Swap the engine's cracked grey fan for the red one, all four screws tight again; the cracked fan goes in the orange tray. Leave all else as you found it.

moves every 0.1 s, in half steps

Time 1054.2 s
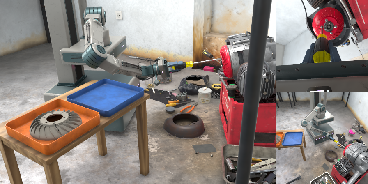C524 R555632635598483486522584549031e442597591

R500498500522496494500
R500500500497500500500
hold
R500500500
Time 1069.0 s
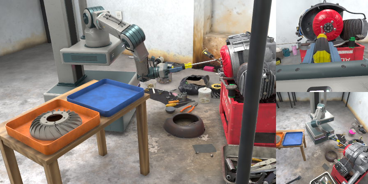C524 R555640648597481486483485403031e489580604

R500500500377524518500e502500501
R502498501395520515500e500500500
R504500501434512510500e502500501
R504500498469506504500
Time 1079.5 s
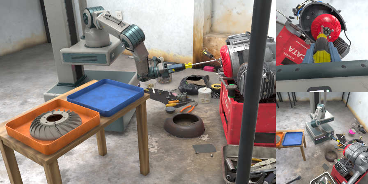C524 R556640648597482486477425438031e488580604

R502498497
R501496496
R501496496
R501496496
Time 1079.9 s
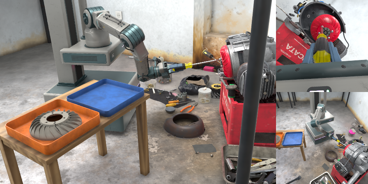C524 R556639648597482486477422442031e488579604

R501496496
R499496494
R499496494
R501498498
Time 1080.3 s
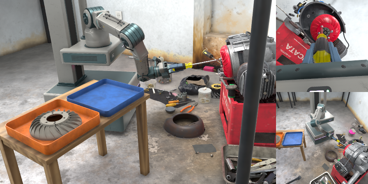C524 R556639647598482487478422442031e488578603

R506500502
R508500503
hold
hold
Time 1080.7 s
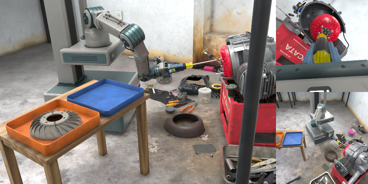C524 R557639648597482486477422442031e488579604

hold
R502500501543494493500
R503502502587484486500e451536475
R503502502609480483500
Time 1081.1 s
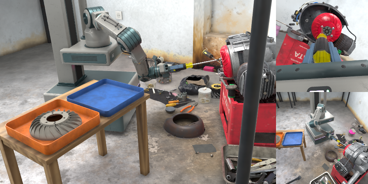C524 R557640648597482486479450416031e484582601

R502500504609480483500
R502500504612480483500
R502500504612480483500e440552486
R502498504612480483500
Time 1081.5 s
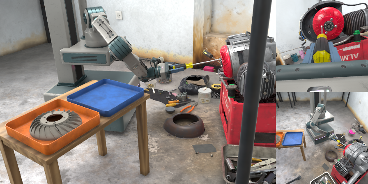C524 R557640649597482486491526404031e472591597

R502496504612480483500
R500496503612480483500
R502494501612480483500e464528497
R502494501612480483500e477520500
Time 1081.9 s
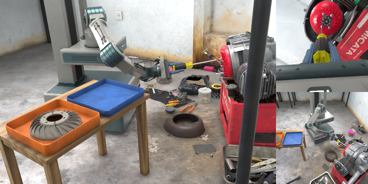C524 R557639650597482486508586450031e462599596

R500494500612480483500e496502499
R501496498610480482500e490508500
R501496498610480482500e496502499
R501496498612480483500e493506499
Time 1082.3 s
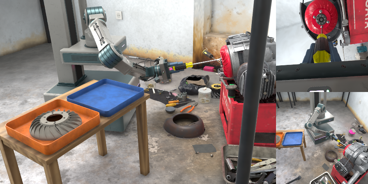C524 R557639650597482486521594526031e460600596

R500494497605480485500e501496498
R500496497570488488500
hold
R493500499
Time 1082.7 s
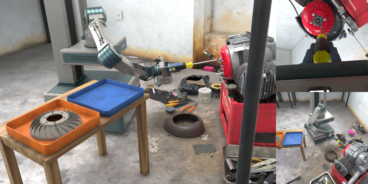C524 R557638649597482486523575562031e460600596

R487502500493502499500
R488502499452510506500
R496502499407518512500e547462501
R501502498381524516500
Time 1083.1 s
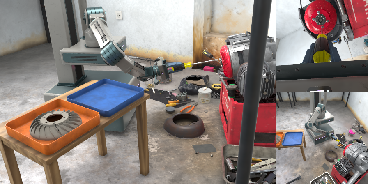C524 R555639649597481486522595524031e463597595

R502502497377524518500
R501502496377524518500
R501500496377524518500e548458510
R502502497375526517500
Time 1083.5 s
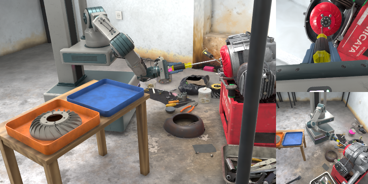C524 R555639648597481486509586450031e475588598

R502502497375526517500
R502502497374524519500
R501500496376524520500e548464522
R501500498377524518500e531480516
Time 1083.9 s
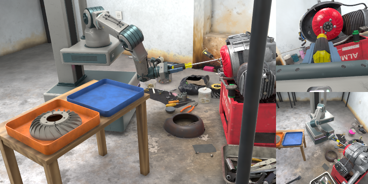C524 R556639647597482486487506401031e487580603

R500500500377524518500e515492509
R500498500375524517500e512492507
R500498500381524516500e508494503
R503498500415516512500e494506498
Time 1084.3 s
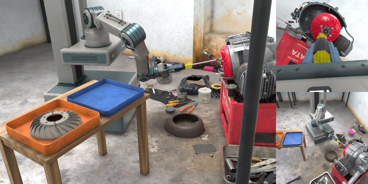C524 R556639647597482486477437426031e489578604

R504500501454510507500e483510489
R503500500483504502500
R503500502
R502500504498500499500
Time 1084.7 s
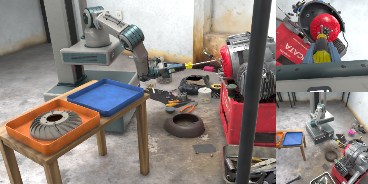C524 R556640648597482485476422442031e487580603

R502500504
R502500504500498500500
R502502504
R504502505
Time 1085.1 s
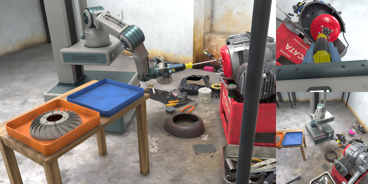C524 R556640648597481485476422442031e488581604

hold
R503498500
R505496494
hold
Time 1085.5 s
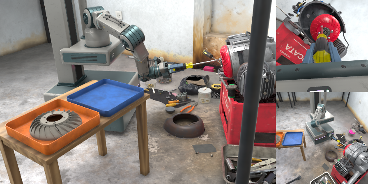C524 R557640648597482485477422442031e488581604

hold
hold
R502500501542492495500e471520485
R502500501585484488500
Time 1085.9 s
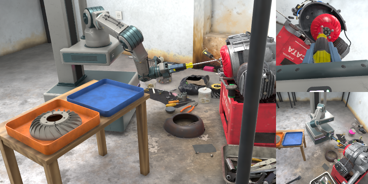C524 R557640648597482486477434428031e486581603

R503500502611478485500
R502500504612478483500
R502500504612480483500
R502498504612480483500e440550486
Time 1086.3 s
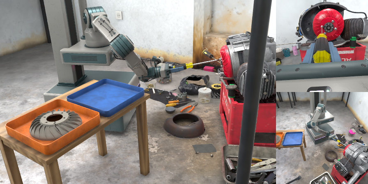C524 R557640649597482486487506401031e475590598

R502498504611478485500
R502496504612478483500
R500496503612480483500
R502496501612480483500e466530499
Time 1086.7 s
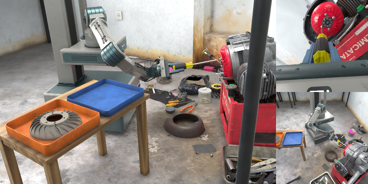C524 R557640650597482486504575434031e463598596

R502496501609480483500e480518500
R500496500612480483500e497504500
R501494498612478483500e496504502
R500494497612478483500e498496499
